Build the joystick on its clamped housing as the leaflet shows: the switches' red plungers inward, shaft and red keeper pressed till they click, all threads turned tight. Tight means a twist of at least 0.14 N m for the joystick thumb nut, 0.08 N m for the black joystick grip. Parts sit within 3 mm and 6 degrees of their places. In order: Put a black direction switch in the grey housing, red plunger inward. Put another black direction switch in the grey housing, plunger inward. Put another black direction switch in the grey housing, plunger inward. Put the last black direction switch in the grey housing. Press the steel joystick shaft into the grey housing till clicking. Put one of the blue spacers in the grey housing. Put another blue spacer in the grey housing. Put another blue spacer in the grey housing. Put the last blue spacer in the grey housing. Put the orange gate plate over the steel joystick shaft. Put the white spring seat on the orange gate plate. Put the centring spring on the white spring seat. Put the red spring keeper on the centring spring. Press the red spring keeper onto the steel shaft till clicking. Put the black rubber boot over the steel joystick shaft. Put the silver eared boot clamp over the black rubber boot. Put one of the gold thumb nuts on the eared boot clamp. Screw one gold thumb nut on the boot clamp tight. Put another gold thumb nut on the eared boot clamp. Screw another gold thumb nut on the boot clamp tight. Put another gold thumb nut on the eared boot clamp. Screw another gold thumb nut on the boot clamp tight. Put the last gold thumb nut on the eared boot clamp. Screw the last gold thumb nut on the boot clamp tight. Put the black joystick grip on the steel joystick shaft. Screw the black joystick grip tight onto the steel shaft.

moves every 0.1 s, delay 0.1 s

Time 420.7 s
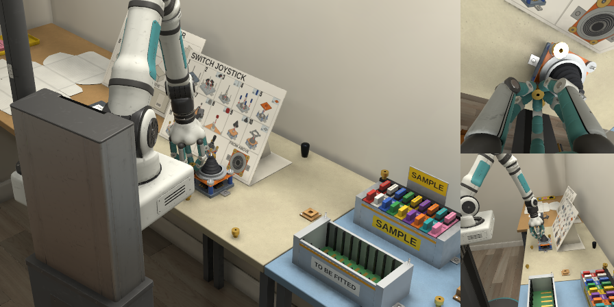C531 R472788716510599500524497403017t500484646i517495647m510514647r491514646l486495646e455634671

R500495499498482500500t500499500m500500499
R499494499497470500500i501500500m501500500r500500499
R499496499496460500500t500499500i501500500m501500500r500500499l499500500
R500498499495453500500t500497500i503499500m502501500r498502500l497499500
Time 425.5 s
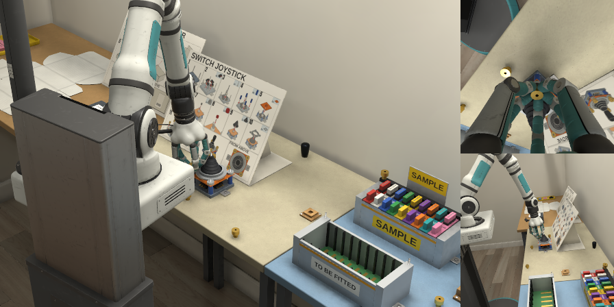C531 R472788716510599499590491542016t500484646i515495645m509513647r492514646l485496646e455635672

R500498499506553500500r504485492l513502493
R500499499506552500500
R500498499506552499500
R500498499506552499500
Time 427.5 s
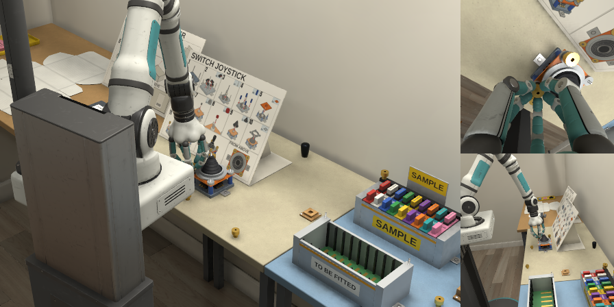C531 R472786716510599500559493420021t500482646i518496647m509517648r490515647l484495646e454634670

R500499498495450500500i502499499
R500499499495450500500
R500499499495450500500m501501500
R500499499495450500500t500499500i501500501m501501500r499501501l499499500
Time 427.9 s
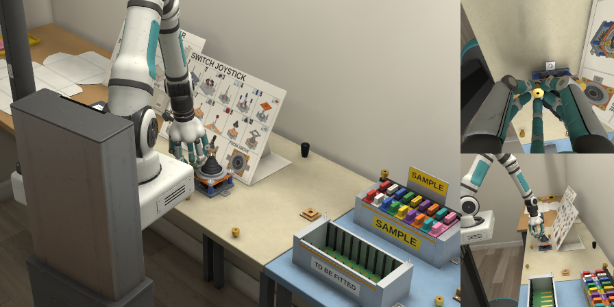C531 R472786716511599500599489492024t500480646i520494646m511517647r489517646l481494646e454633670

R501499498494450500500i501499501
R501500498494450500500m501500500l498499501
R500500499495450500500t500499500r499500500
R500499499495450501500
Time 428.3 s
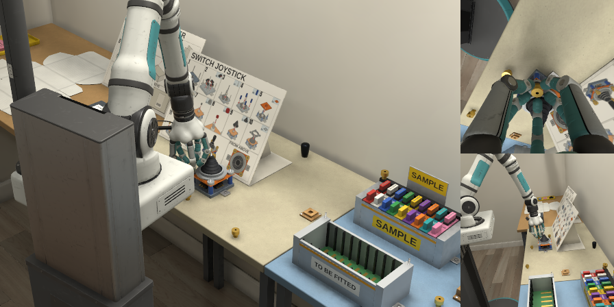C531 R472786716511599500577492563025t500479646i521494647m512517647r488517646l480494646e454634670

R500499499494450500500
R500499499495450500500
R500499499495449500500
R501499498495450500500
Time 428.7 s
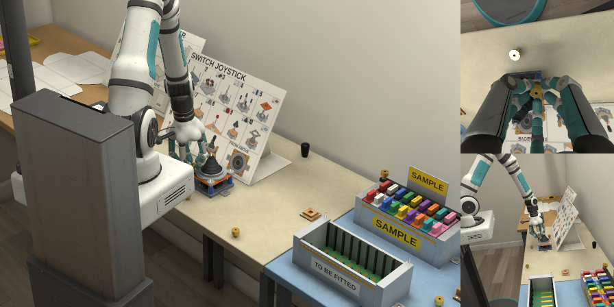C531 R472786716511599500521498598026t500479646i520493647m512517647r488517646l480493647e454634670

R500499498495450500500
R500499499495450500500
R500499500494450500500
R500499499494450500500
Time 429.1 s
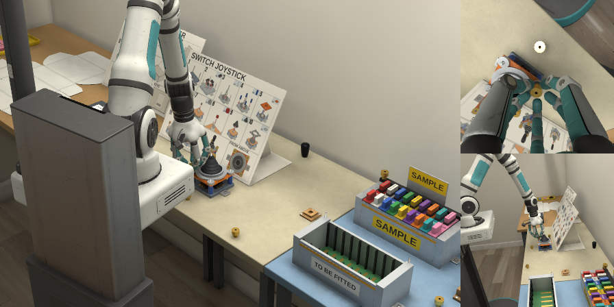C531 R472786716511599500439506579026t500479646i520493647m512517647r488517646l480493647e454634670

R500499498495450500500
R501499498495450500500
R501499499495450500500
R501502499496456500500
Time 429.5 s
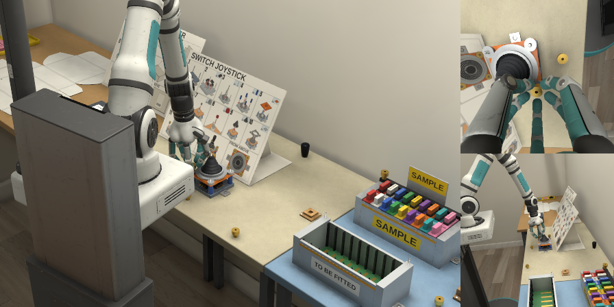C531 R472786716511599500402511515026t500479646i520493647m512517647r488517646l480493647e454634670

R501504499496465500500
R501503499498479500500
R500501499
R500499498500499500500
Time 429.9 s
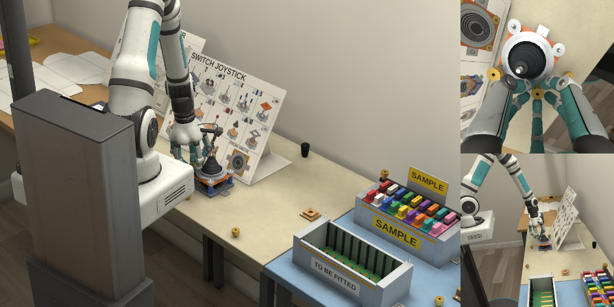C531 R472788716511599500405510471026t500479646i520493647m512517647r488517646l480493647e455634671

hold
Ri499500500m499499500l502501500
R500499499500501500500t500504501i496501500m497496500r502497500l505502500
R500499499500502500500i495501500r503496500l506502500
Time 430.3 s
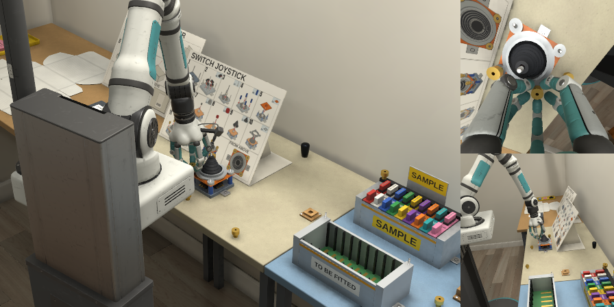C531 R472788716511599499405510472025t500479646i520494647m512516647r488517646l481494647e455634671

R500500499501505500500t500505500i495502500m497495500l506502500
R500500499502509500500t500502500i495502500m497495500r503496500l506502500
R500499498502518500500t500500499i500500499m500499499r503496500l501500499
R500499498503527500500t500504498i496502497m497496497r502497498l505501497
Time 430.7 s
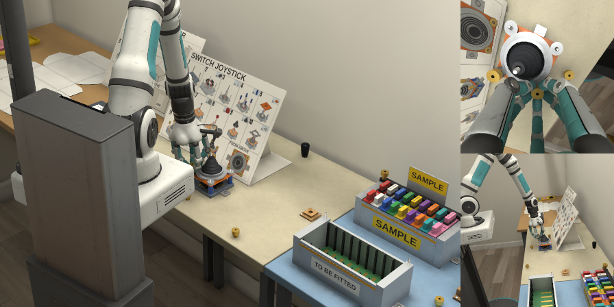C531 R472788716511599500401511487019t500481647i517494648m510513648r490514647l484495648e455634671

R500500499504538500500t500511495i487505492m491488492r507490493l515504491
R501500498505546500500t500518491i478508486m485481486r512483486l524507485
R500499498506550500500t500520488i475509483m484479482r514480483l527508481
R500499499506551500500i476509484m485479483r513480484
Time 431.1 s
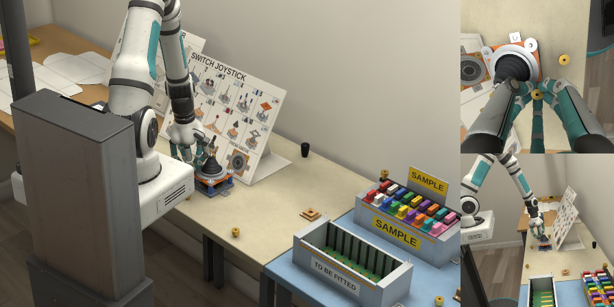C531 R472788716511599500414509551015t500484647i514494646m509512646r492513646l485496647e455634671

R500499499505552500500i477509485l527507481
R500498499505552500500t500518489i478510485r512479484l528506481
R500498499506551500500i479511485r511478484l528505481
R500498499506551500500
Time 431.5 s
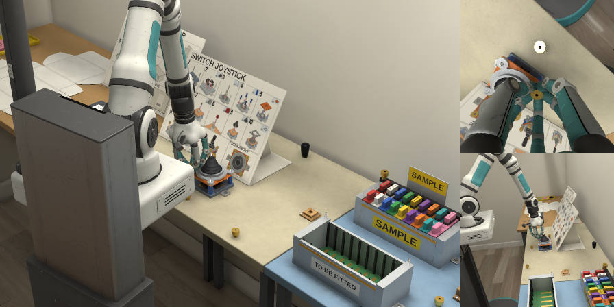C531 R472788716511599499466505594015t500484646i514493646m509512646r493513646l485497647e455635672

R500498499506551500500
R500498499506551500500
R500498499506552500500i480512486m484481484r510477483l528503482
R500498499506552500500
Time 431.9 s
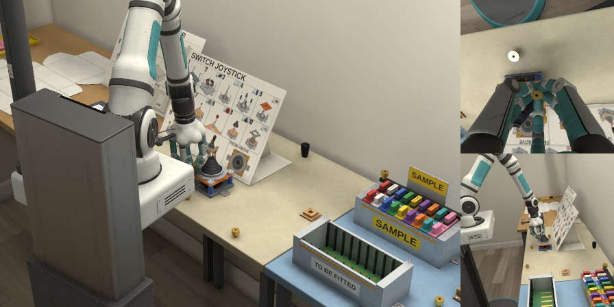C531 R472788716510599499550496586015t500485646i513493645m510511646r493514646l485498647e455635672

R500498499506551499500t500517490i480514486m483481484r509475483l529502481
R500498499506551499500
R500498499506552500500i481515486m482482483r509474482l529500481
R500498499506552500500
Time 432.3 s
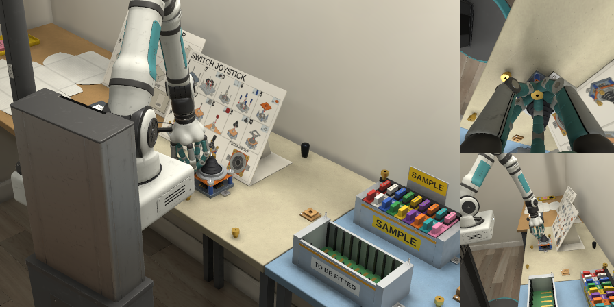C531 R472788716510599499593491535015t500485646i513492646m511511647r493514647l485499647e455635672

R500498500506550499500i481517485m479482482l529496481
R500498500505543499500t500516491i481519485m477483482l529494482
R500498500504533500500i482520485m476484482l529492482
R500498500502519500500
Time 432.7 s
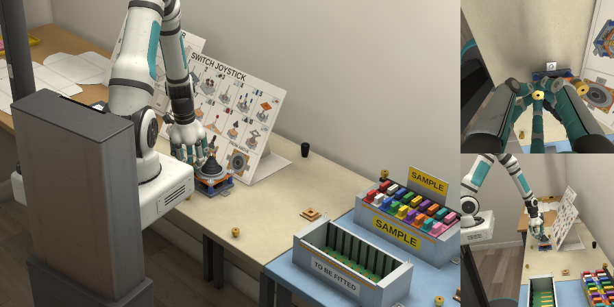C531 R472788716510599500593490463014t500486646i513491646m513510647r492513646l486501646e455635672

Ri482522485m475485482l529490482
Rl530489482
Ri482523484m474486481r509475482l530488482
Rt500512493i484516488m481486486r507480487l524493486
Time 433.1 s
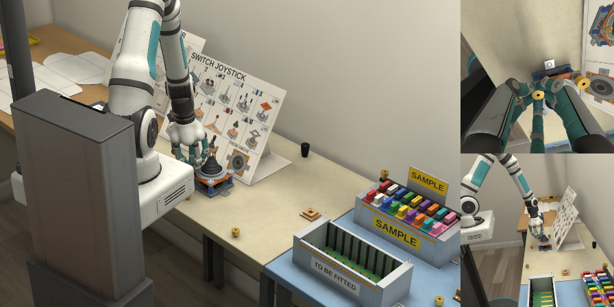C531 R472788716510599499591490459014t500486646i514491646m513510647r492513646l486500646e455635672

Rt500504498i495505497m493496496r503493496l508498496
Rt500499500i500499500m500501500r500501500l500501500
Ri501500500m500501500l499500500
Rt500499500r499500500
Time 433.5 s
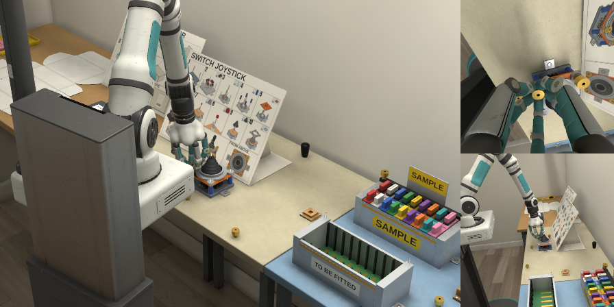C531 R472788716510599499590490458019t500484646i514490646m514511648r492516647l483502647e455635672

Ri502501499m500501499l500498499
Rt500497499i503500499m501502499r498501499l498497499
Rt500494499i507500500m503507499r496504499l494494499
Rt500493500i506501501m501506500r495504499l493493500
Rt500496501i505502501m499505500r496503500l495493500
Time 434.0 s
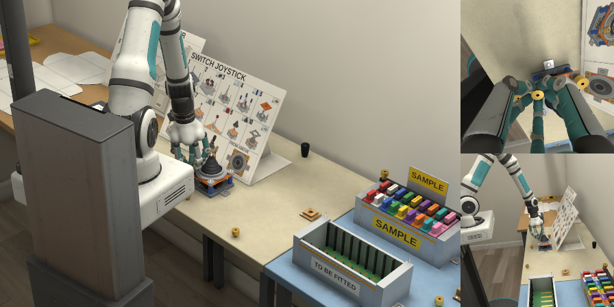C531 R472788716510599499590490458026t500479646i518490646m515515646r489517646l480498646e455635672

Rt500499501r498501501l499496501
hold
Ri500501500m498503500
Ri500501500r500499500
Rm498504501
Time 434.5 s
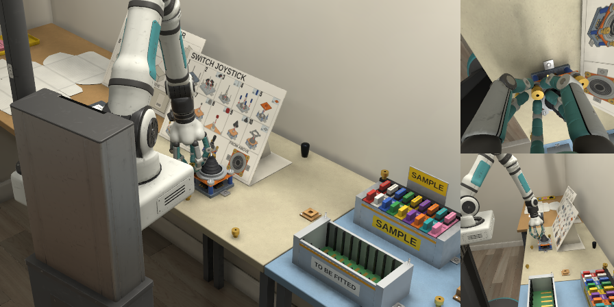C531 R472788716511599499590490458030t500477647i522493646m514517646r486519647l478493647e455635672

R501498498t500498500i502500500m499506501r499501500l499500500
R501493498t500496500i504499500m500508501r498503500l497499500
R501485497m501509501
R503476492m502508501
R507471485501500501500m502505501
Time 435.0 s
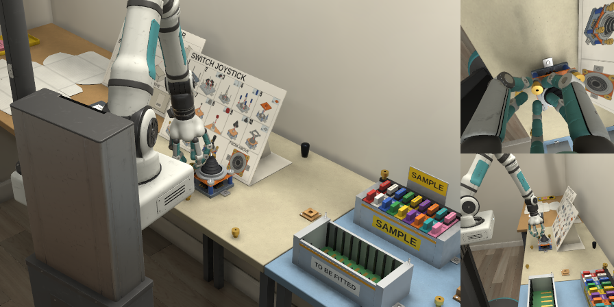C531 R473782715510599499590490458038t500473647i525492646m514525647r484521647l475492647e454631666

R515481470500499503500m502499500
R523496456500498504500m501497500
R526505450500498504500
R527508449500498504500
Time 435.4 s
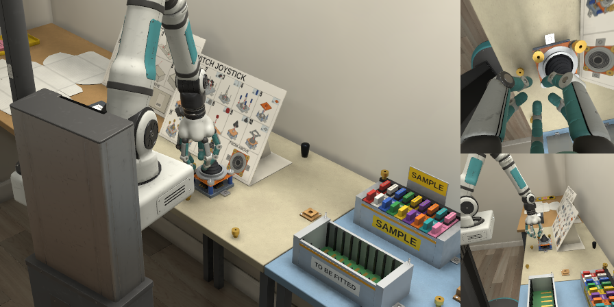C531 R481778698505600500592495460039t500473647i526492646m516523647r484522647l475492647e459625655

R527508449500498503500m500499500
R527506449
R527505449499499501500
R527505450
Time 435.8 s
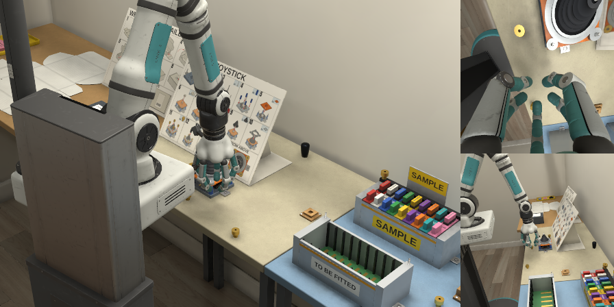C531 R493782676501600501592499462038t500473647i526492646m516522647r484522647l475492647e468624647

R526508453
R523512457500499500500
R517521466
R510528476499500500500
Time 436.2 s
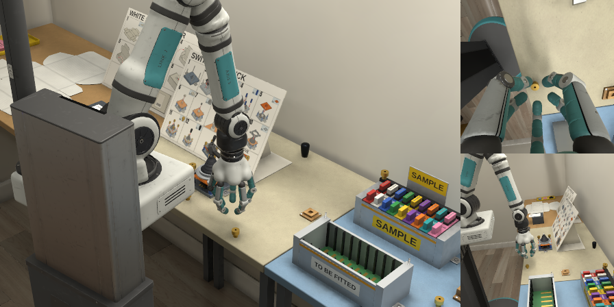C531 R502788658500600501593500463038t500473647i526492646m516522647r484522647l475492647e479627642

R505525487
R502517494
R501508497
hold
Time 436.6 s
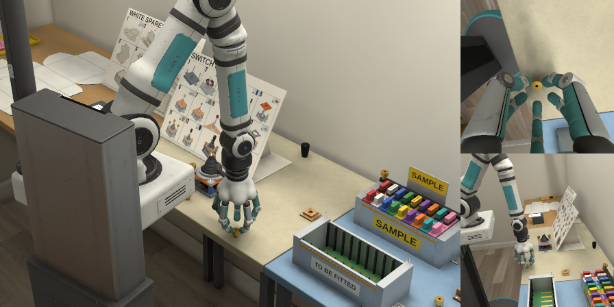C531 R504796654500600500593500462038t500473647i526492646m516522647r484522647l475492647e488633645

hold
hold
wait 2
R499500500
hold
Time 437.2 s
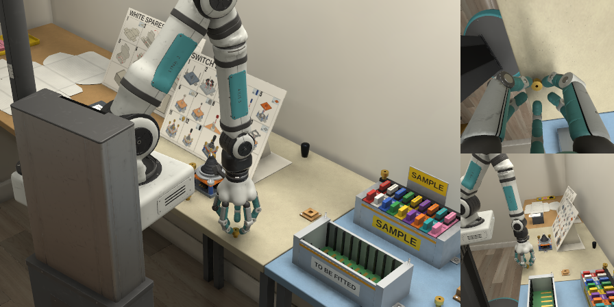C531 R504796654500600500593500462038t500473647i526492646m516522647r484522647l475492647e488633645

hold
hold
R498504500500499501500t500503500i497501500m498497500r502497500l503501500
R497510501t500503499i496501499m497496498r503496498l504502498
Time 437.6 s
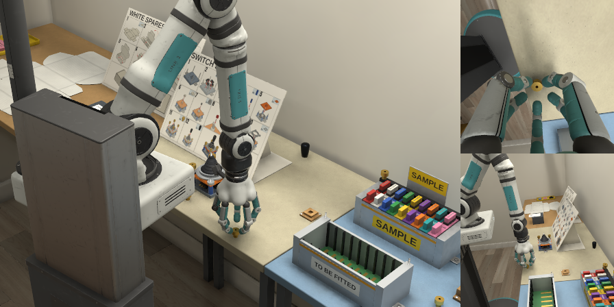C531 R503797654500600500593500463037t500474647i525492646m516522647r484521647l475492647e489634645

R499512501t500509496i488504495m492489494r508490494l512504494
R500511500t500501500i499501500m499499500r501499500l501500500
R500506499t500504499i495502498m497495498r503496498l505501498
Rt500508496i489504494m493490494r507490494l511503494
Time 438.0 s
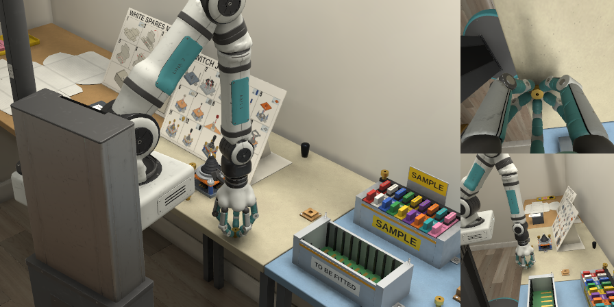C531 R503801655499600500593501463025t500478645i519494645m512516645r488516645l481494645e492638648

Rt500498501i503499502m502503502r498503502l497499502
Rl493498504
Rt500496502i505498503m503504503r497504503l494499503
Rt500503499i496501498m498496498r502497498l503502498
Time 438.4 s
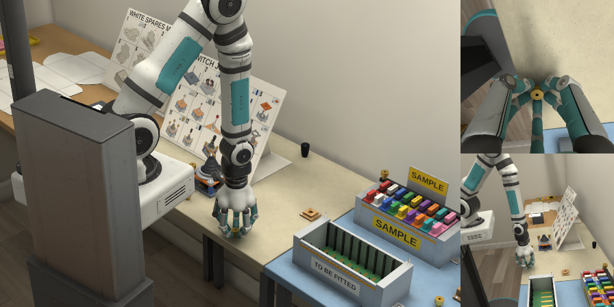C531 R503801655499600500593500463028t500477646i521493646m513518646r487518646l479493646e492638648

Rt500508497i489503495m493491495r506491495l511504495
Rt500501501i498500501m499499501r500499501l501500501
Rt500499502i503499503r498503503
Rt500499500i500501500m501500500r500501500l499500500
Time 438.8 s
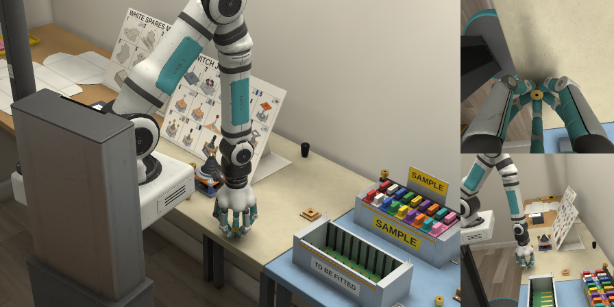C531 R503801655499600500593500463022t500480646i518494646m511515646r489515646l482494646e492638648

R499500499t500506497i492503496m495493496r505493496l508503496
Rt500509495i487504493m492489493r508489493l513504493
Rt500497502i502499502m502503502r498503502l497499502
Rt500499500i499501499m500499500r499500500l501500500
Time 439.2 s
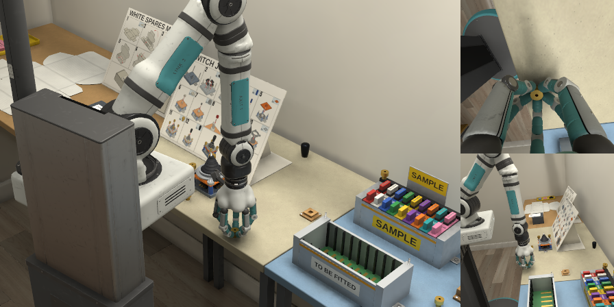C531 R503801655499600500593500463017t500482645i516495645m509513645r491513644l484495645e492638648

Rt500504498i493503496m497495497r503496497l506502497
Rt500508496i489504493m493491494r506491494l510503494
R500498500
R500492501500498500500i491503495m495492495r505493496
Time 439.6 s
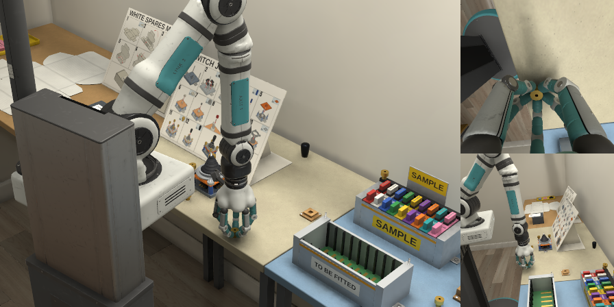C531 R503801655499600500593501463016t500483645i515495644m509512644r491513644l484495644e492638648

R499486502500493500500t500505497
R497481506500480500500
R496479511501465500500
R495483514501456500500
